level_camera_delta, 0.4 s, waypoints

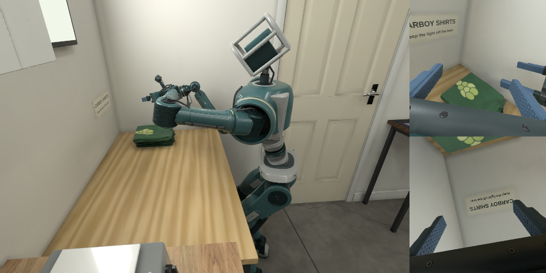R -258 388 1311, -94 34 -6, 7 1 -100, 110. L -274 328 1151, -62 29 73, 76 0 65, 110. Base. Camera 1458, -1 44 90, 100 2 0

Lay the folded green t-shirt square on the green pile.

done
